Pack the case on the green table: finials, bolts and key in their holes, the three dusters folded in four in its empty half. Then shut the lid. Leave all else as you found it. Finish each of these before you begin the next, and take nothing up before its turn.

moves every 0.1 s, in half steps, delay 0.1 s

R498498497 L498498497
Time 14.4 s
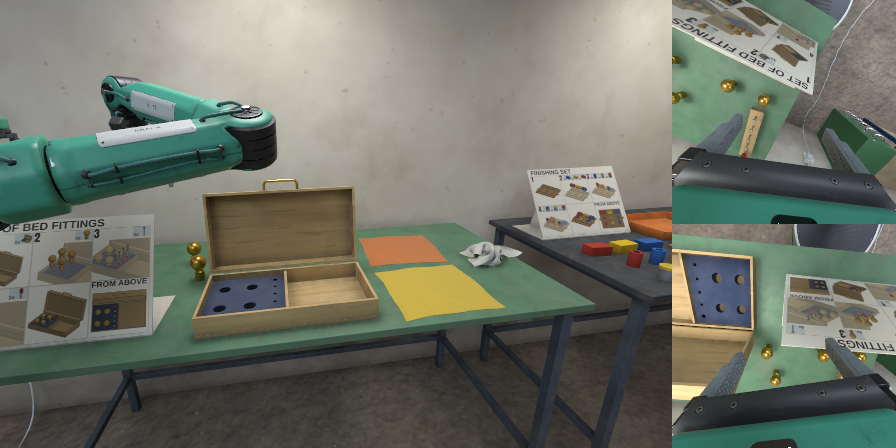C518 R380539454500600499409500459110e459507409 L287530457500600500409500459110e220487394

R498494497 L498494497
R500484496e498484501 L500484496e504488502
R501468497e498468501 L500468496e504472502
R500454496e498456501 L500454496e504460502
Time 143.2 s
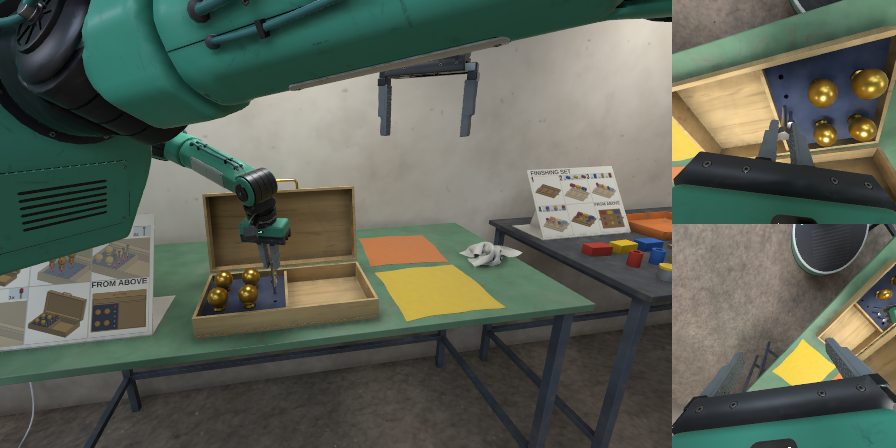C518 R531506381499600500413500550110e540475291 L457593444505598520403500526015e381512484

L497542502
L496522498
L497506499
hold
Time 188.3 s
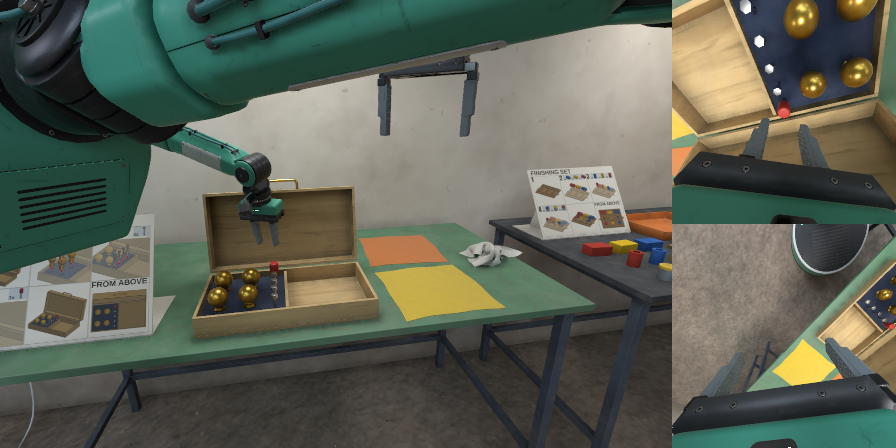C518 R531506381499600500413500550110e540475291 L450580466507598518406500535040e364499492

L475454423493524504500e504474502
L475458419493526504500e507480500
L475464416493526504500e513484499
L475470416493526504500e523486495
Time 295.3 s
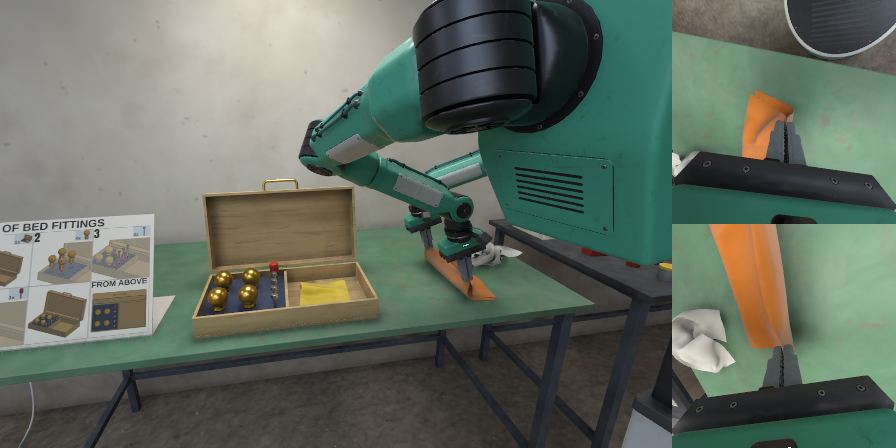C518 R575609516529596505406529484003e639519483 L587610456529596505406529483003e492515427

R464518492502500489500 L464522492502500489500
R464518492502500489500 L463522490502500489500
R466520491504500488500 L465522489502500489500
R467520493504498488500 L466520491502500489500
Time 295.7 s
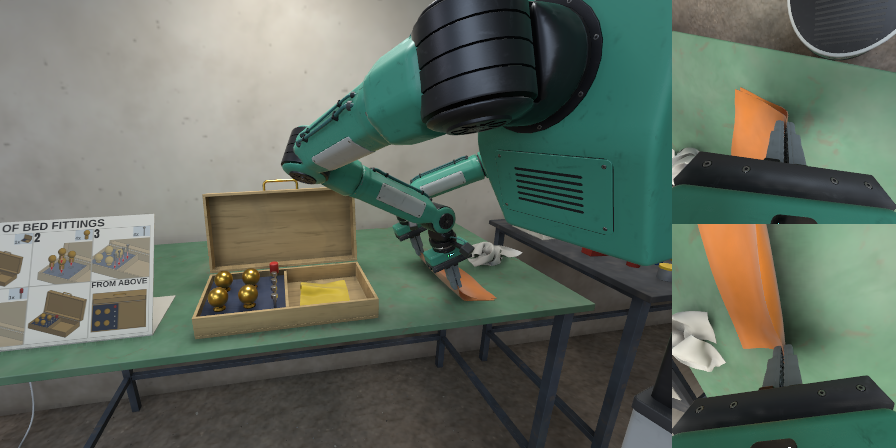C518 R568614515537593506408537484003e625523479 L580614455537593506409537484003e483519421

R470518493502498489500 L470518493502500489500
R472514494502500492500 L472516494501500490500
R480510494501500494500 L478512495502500492500e480506484
R485506495501500494500 L485508495
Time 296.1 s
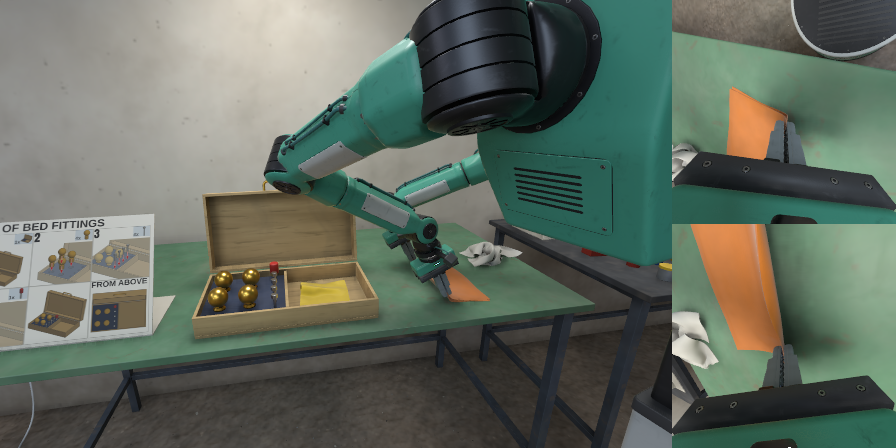C518 R561618513543590507412544484003e614527474 L574618454544590507412544484003e477521416

R493502497 L493504497
hold
hold
hold
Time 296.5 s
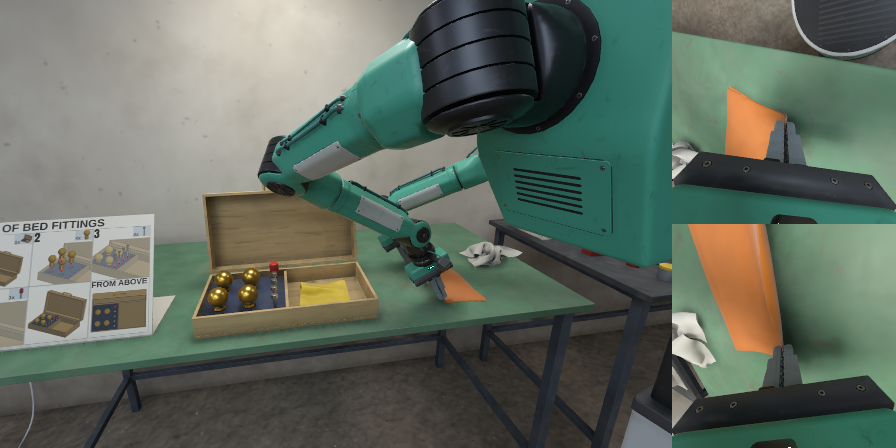C518 R560619513545589507412546485003e611527472 L572619454545589508412545485003e476521415

hold
hold
R502498499
L503498498
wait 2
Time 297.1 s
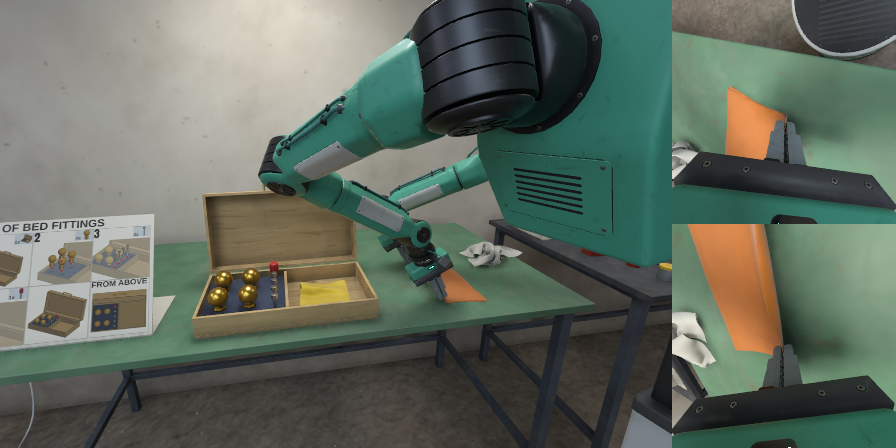C518 R560619513545589508412546485003e611527472 L572619454545589508412545485003e477521415

hold
R502496499 L501498497
R502494499 L501496494
R503490501 L501492494
R503490501 L501490494
R501490502 L501492494
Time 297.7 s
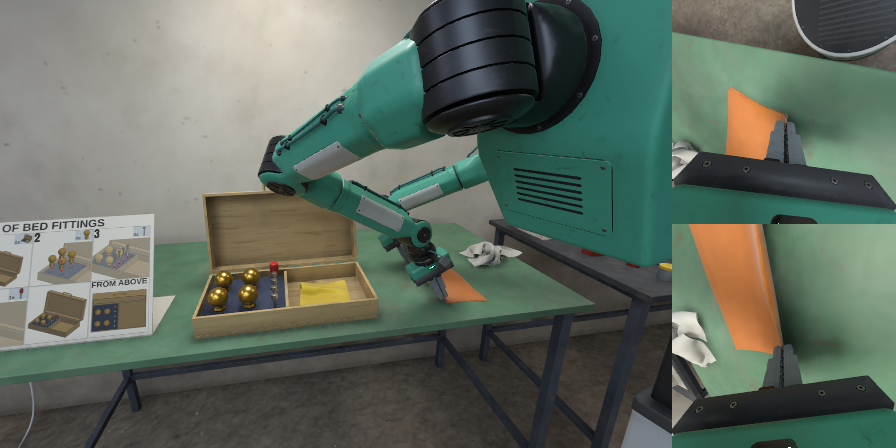C518 R560618514545589507412546484003e611527473 L572618453545589508412545484003e476521415

R501492502 L501494494
L501496494
hold
R502496499
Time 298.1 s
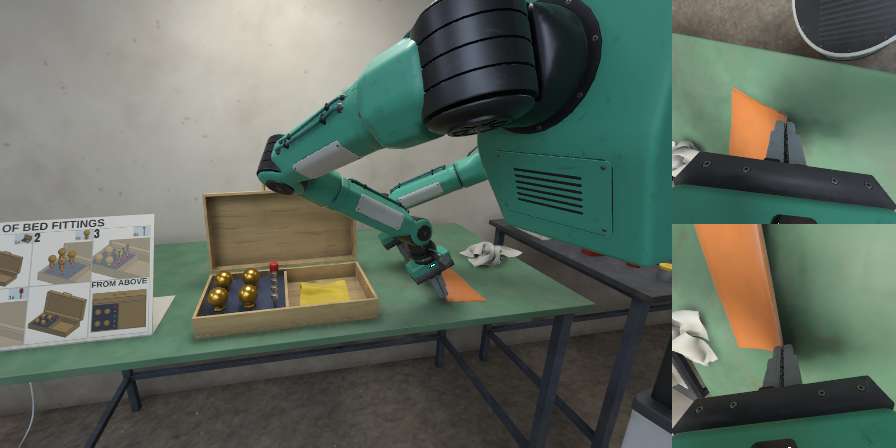C518 R560617514545589507412546484003e611526473 L572617453545589508412545485003e476521415

hold
L502500496499500498500
R501498502503500498500 L501500494500500496500
R501500502503500493500 L501502494500502493500
R498504501502500489500 L500506493502502489500
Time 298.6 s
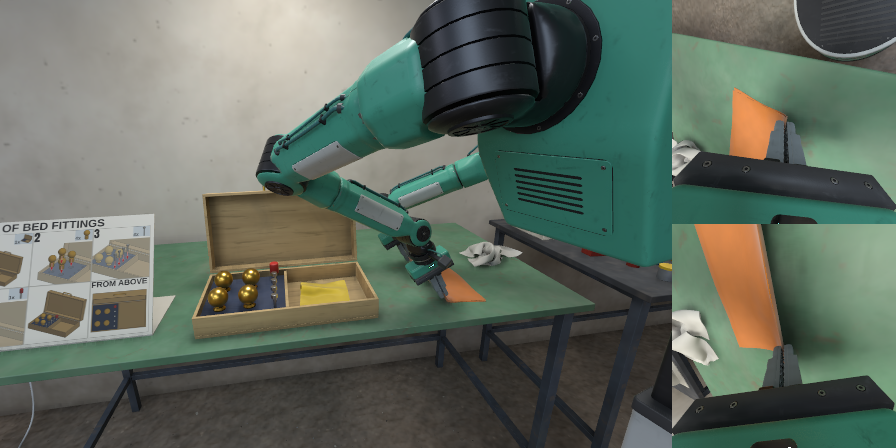C518 R560618514547588508413547485003e610527472 L573618453547588508413548485003e475521414

R498504501505500485500 L497508492500500486500
R498504501506500487500 L497508492500500486500
R500500500504500491500 L500506493501500490500
R503498501
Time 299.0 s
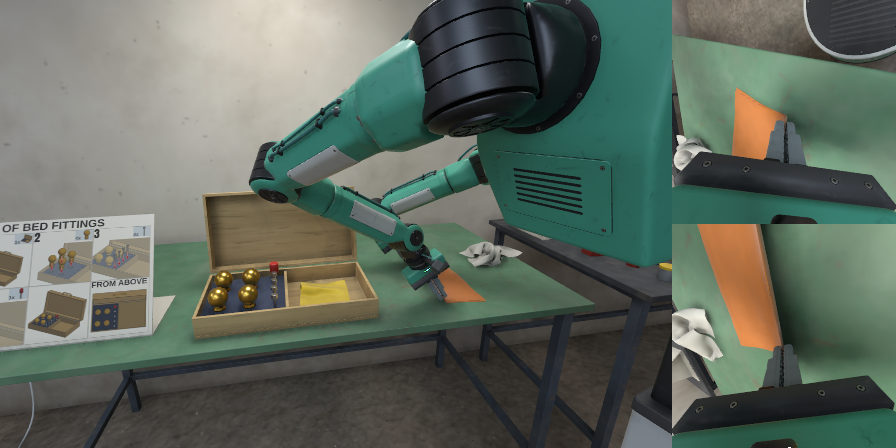C518 R559619514554584509418555486003e601529466 L572619453555583510418555486003e472524411

hold
hold
hold
R503498501502498499519 L503500493499502498519
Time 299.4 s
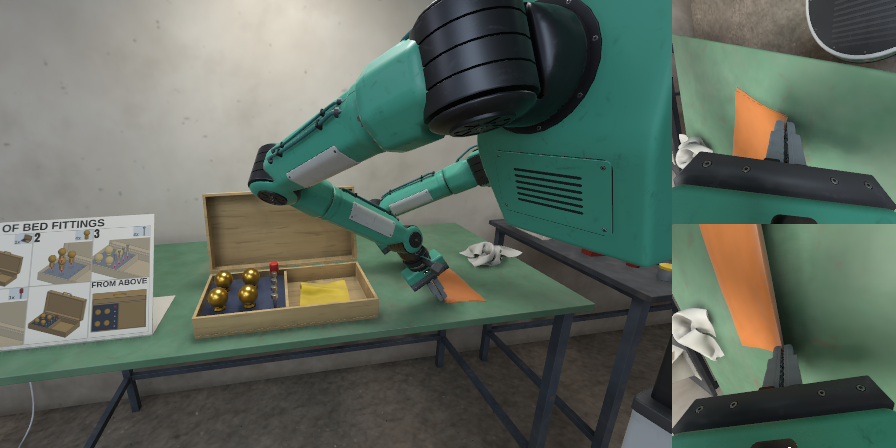C518 R559619514555583509418555486003e601529466 L572619453555583510418556486003e472525410

hold
L501500497500500500500
hold
R503496498
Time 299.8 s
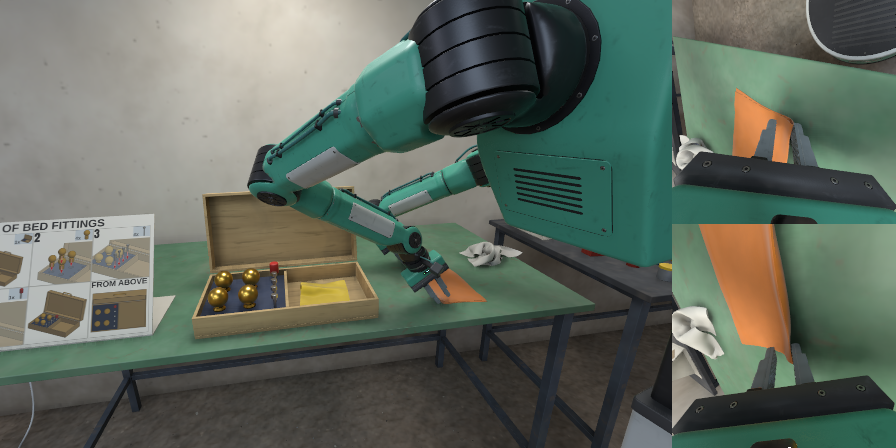C518 R559619514555583510418556485022e600530466 L572620452555583510419556486022e472525410

hold
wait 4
R504496495
hold
hold
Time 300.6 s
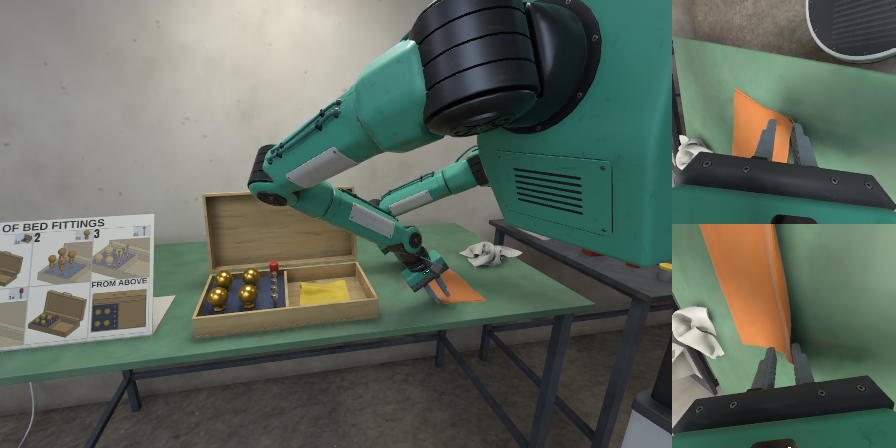C518 R559619514555583510418556486022e601529466 L572620452555583509419556486022e472525410

hold
R495484496500500507500 L494482494500500507500
R487468494500500514500e524472530 L486468492497500514500
R483458496499500517500 L482460495496500517500
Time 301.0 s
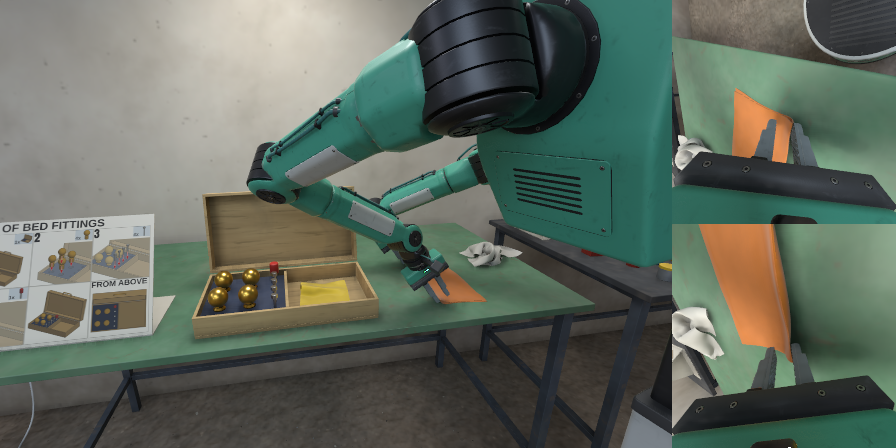C518 R558616514551585510416552486022e604526470 L570617452552585509416552485022e471522411

R484464494498500515500 L482464495498500515500
R490476495 L490476495499500510500
R496488498498500504500
hold
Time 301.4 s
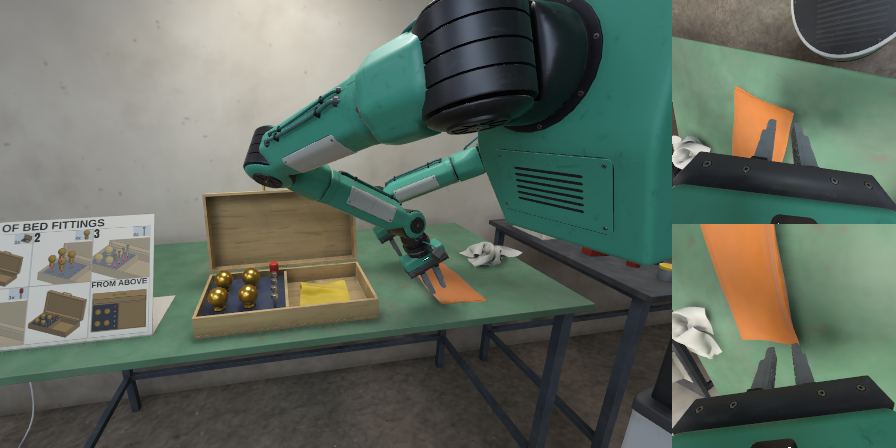C518 R555611513545589509412546485022e608522473 L568612451545589508412546485022e470517412

hold
L502498499
hold
R503496498499500503524 L502494499499500503523e506490510
R505490497500500507500 L502490499498500508500
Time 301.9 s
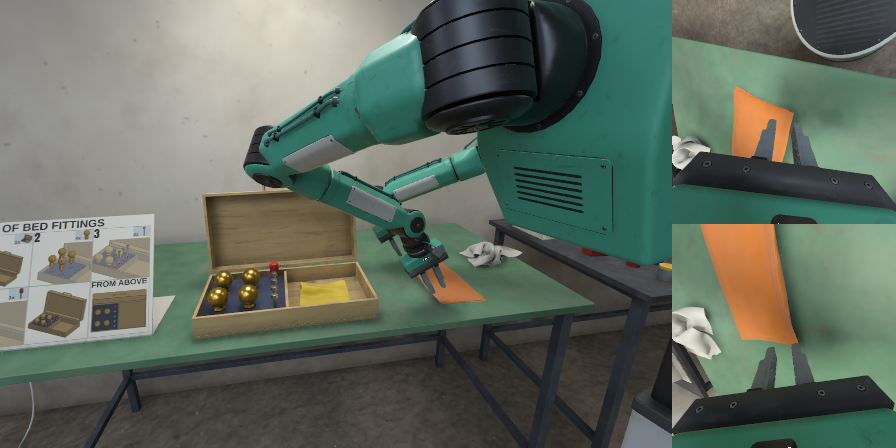C518 R555611513545589508412545485022e609522474 L568612451545589508412546485025e471516413

R509482499498500515500 L507480500498500515500
R509474499497500521500 L509472499497500521500
R512468500495500527500 L510466501495502527500
R513464499493496530500 L509462499496504531500
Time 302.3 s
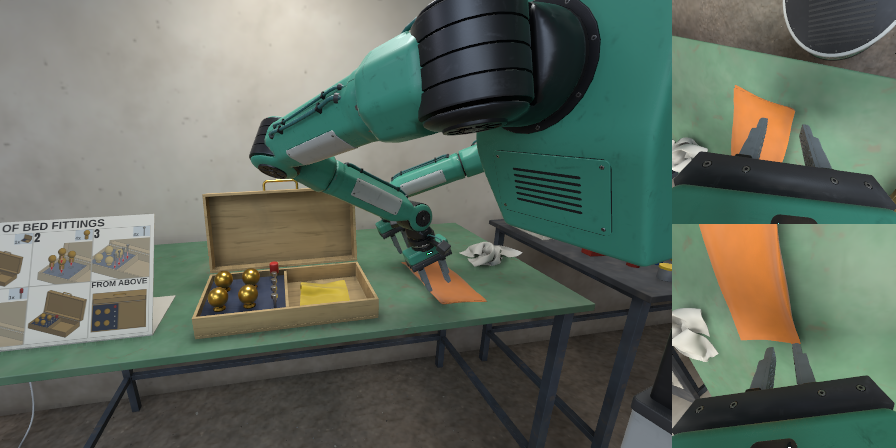C518 R556607514534594507408535484044e621519480 L569608451535594506408535484045e476510419

R519464500493490530500 L506462501498508530500
R525468498493484526500 L500466504500516526500
R530476495495476518500e566484515 L494476506500524519500
R533484496496470512500 L489484505502528511500
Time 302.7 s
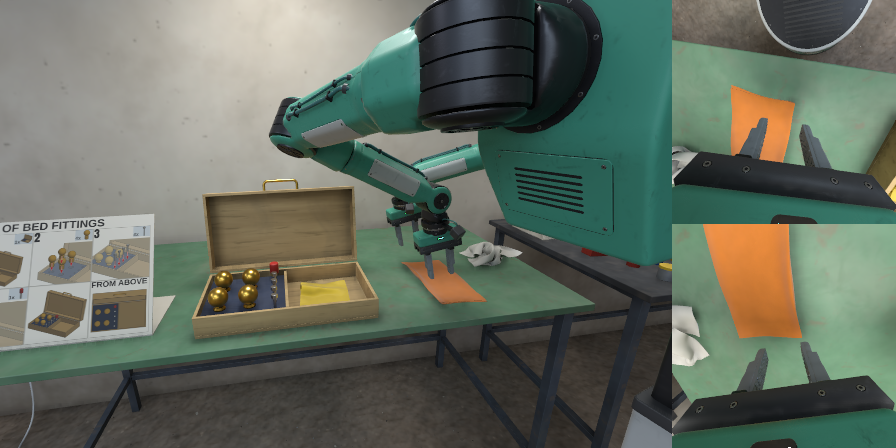C518 R561601514514599504404515475046e639515484 L569601453516599503402516492045e484501426

R533488496497468507500 L484490505503530508500e507476507
R533492496499468506500 L483490506503532505500e503476505
R533492496498468504500 L486490509505534504500
R536494496498468504500 L485494507505532504500
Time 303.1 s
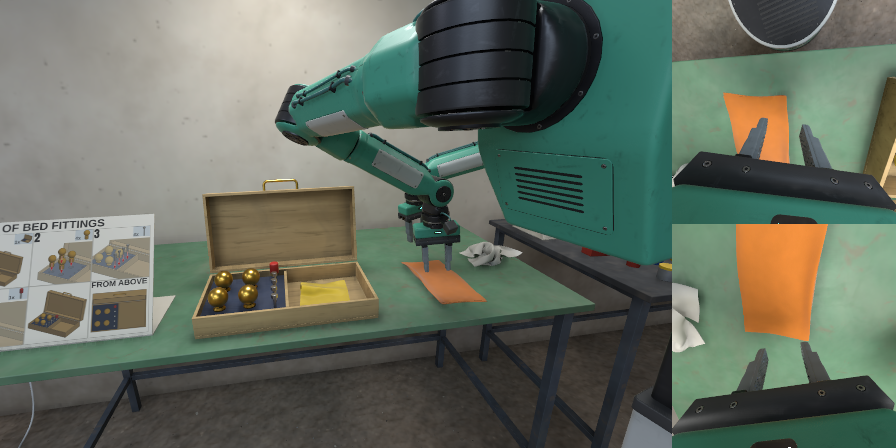C518 R567599514508600506412509453046e650513485 L566599454511599502402511515045e484496427

R534492498498468504500 L485494507505532504500
R533494496499468506500 L484492508503532505500
R533492496499468506500 L484492508503532505500
R535492495498466504500 L485492507503532505500
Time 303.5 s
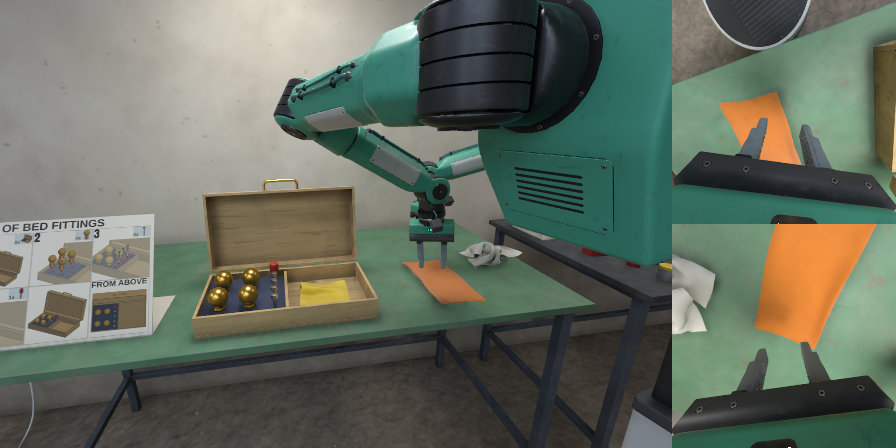C518 R574597513502600506425506434046e660512485 L563598456509600502408507538045e484494427

R533492496498466504500 L484492505505532504500
R533494496499468506500 L485492507505532504500e501482502
R533494493499468506500e536488496 L485492510502532503500
R530494488499468506500 L487492513502532503500
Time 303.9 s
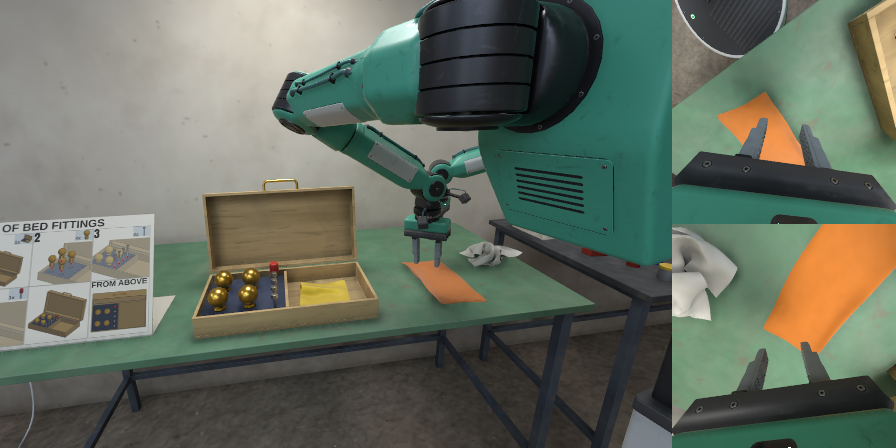C518 R582596513497600505443503418046e669510484 L560596458507600504419503558045e484490427

R529492482499468503500 L489494516504532502500
R529496475499468503500 L492496521504534502500
R525496468499468503500 L495496527503534501500
R522498460498466501500 L499496532502532499500
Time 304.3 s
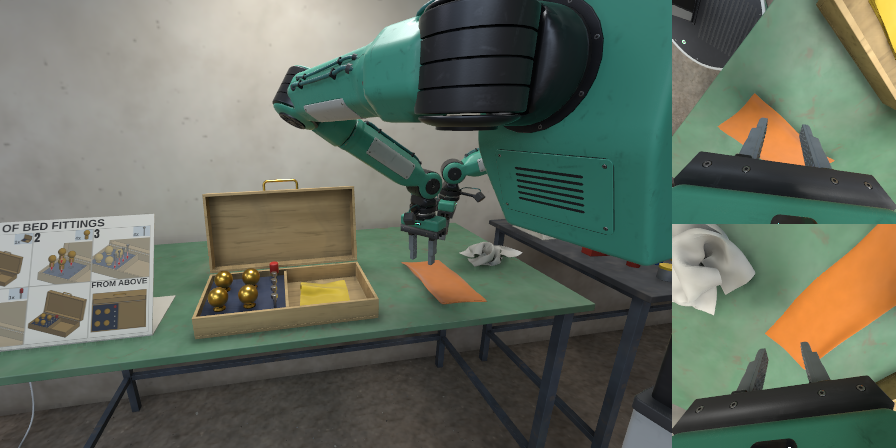C518 R588596509493600504464501407046e678508482 L558596463506600504435501576045e484490428

R522498456500466500500 L501498535501532497500
R522498453500468500500 L500498538501532497500
R521498451501468502500 L501498539502532499500
R521498451499468503500 L503498538502532499500e517510508
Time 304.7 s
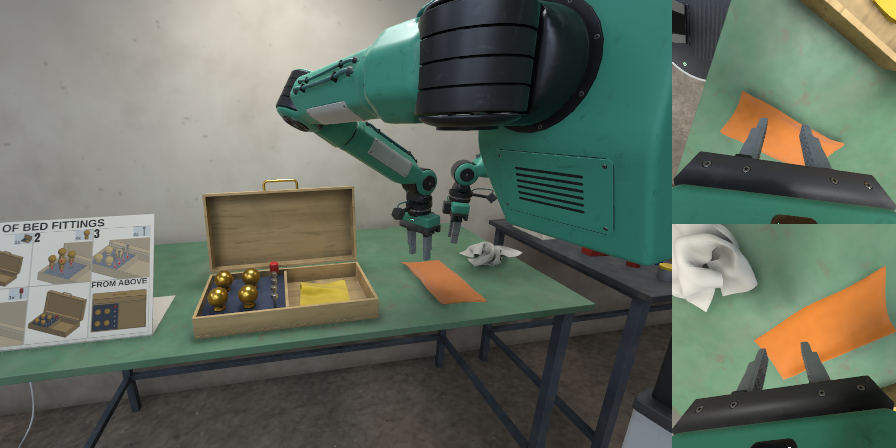C518 R593595501492600502487501401046e684508480 L558595471509600503454501589045e486492428

R518500451498468501500 L505500537502534499500e521514510
R514504451498468501500e514496496 L507504538502534499500e525518510
R500514455500472500500 L517514534502528499500
R481524467500480500500 L532526527502518499500
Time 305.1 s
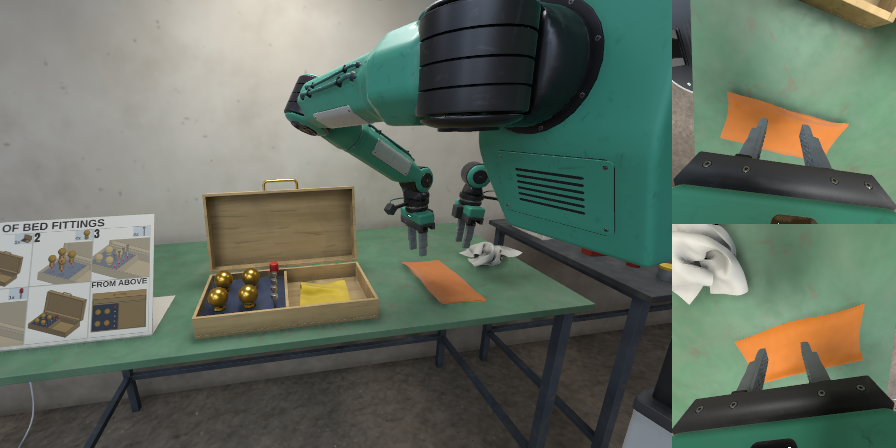C518 R596596491490599499510500401046e688507479 L560596479510600501477501597045e491495431

R471532476500488500500 L538532516502510499500
R471526488 L531528509
R479516492 L518516503
L508506497
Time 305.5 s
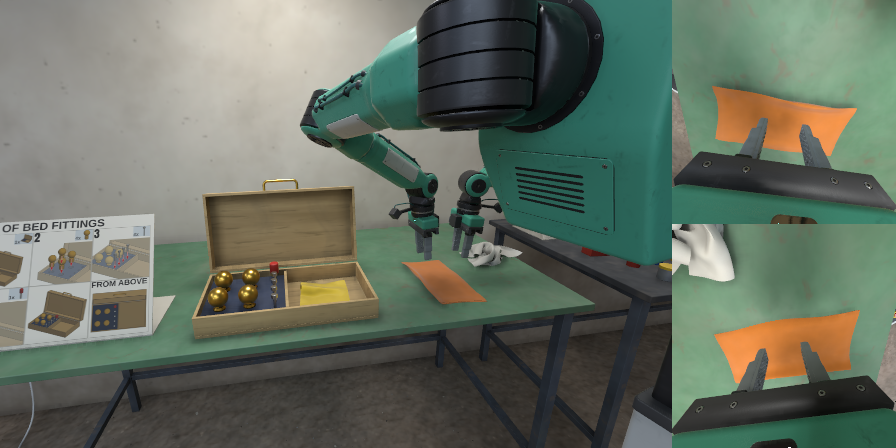C518 R591602487490599499517501402046e682511480 L567603483510599501483501599045e498501433

hold
hold
hold
hold
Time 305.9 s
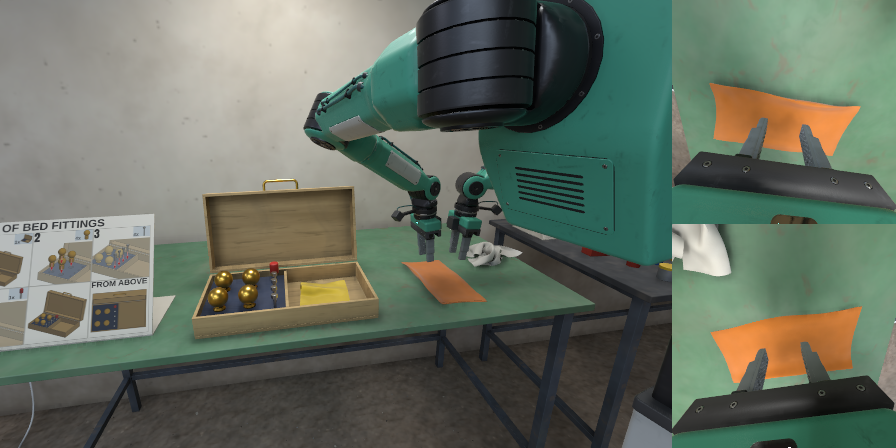C518 R590603487490599499517501401046e682511480 L567603483510599502483500599045e498501433

hold
R497500499 L498498497
hold
R496498498
hold
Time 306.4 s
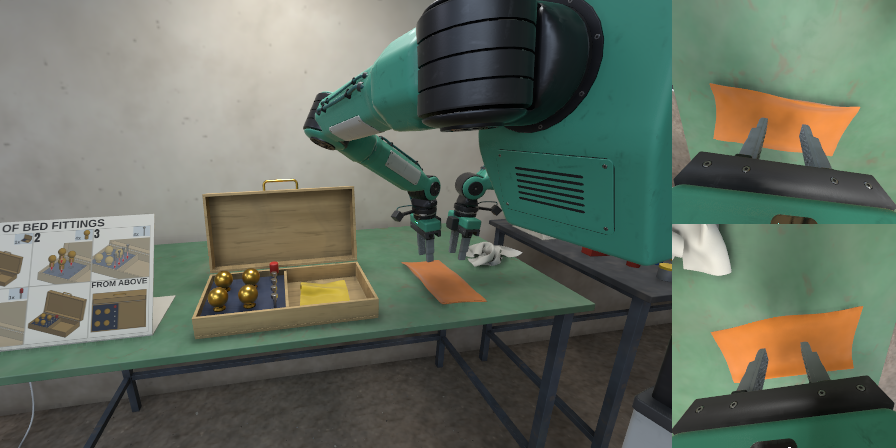C518 R590603487490599499517501401046e682511480 L567603483510599502483500599045e498501433

L499498498
R499500498
R501506497 L498504497
R501512497 L498514497
R501522497 L496524498
